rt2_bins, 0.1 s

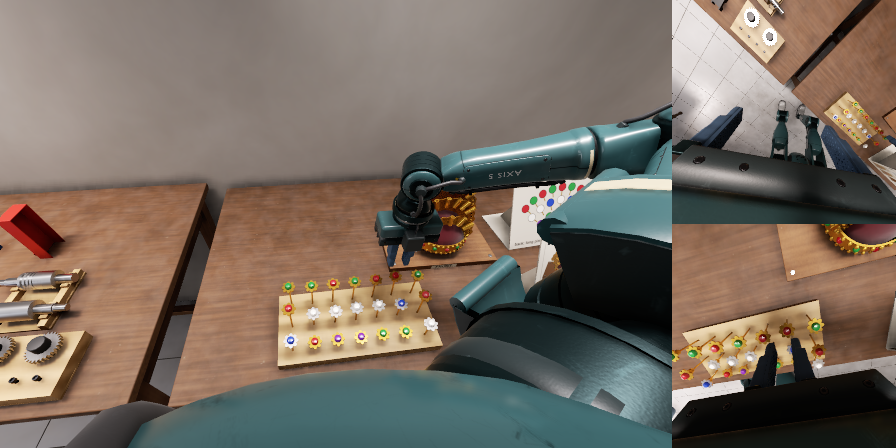R 310 -362 166, 0 2 -100, -49 -87 -2, 21. L 450 201 485, 0 0 -100, 0 -100 0, 110. Base. Head -36 46. Camera 95 -47 638, 57 -41 -72, -58 -81 0

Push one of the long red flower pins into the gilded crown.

0 127 127 126 128 128 128 206 128 128 128 128 128 128 0 128 128 128 128 128
